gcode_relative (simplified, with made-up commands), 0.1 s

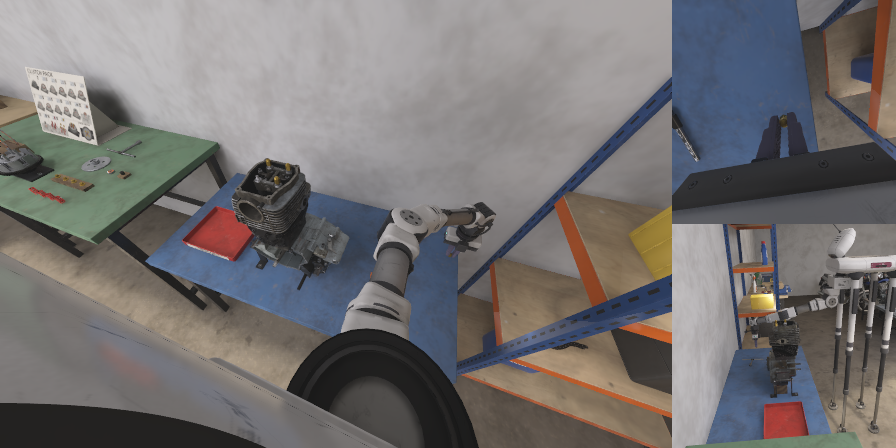R 849 -219 51, 1 1 -100, 2 -100 -1, 11. Base. Head 21 50. Camera 242 28 794, 60 23 -77, 36 -93 0

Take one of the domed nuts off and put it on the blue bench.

G91 G1 X-0.2 Y0.3 Z-6.1 A0.0 B0.0 C0.0 S0.0
